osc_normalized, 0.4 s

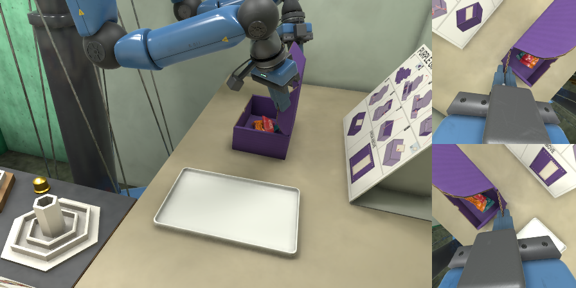R 527 -121 173, 29 38 -88, 81 -59 1, 2. L 544 160 172, 25 -40 -88, -86 -50 -2, 6. Base. Camera 546 -811 483, -20 82 -54, 96 26 4

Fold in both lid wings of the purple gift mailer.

[-0.097, 0.058, -0.018, 0.013, -0.100, -0.441, 0.98, -0.101, -0.045, -0.015, -0.029, -0.109, 0.436, 1.00, 0.000, 0.000, 0.000]
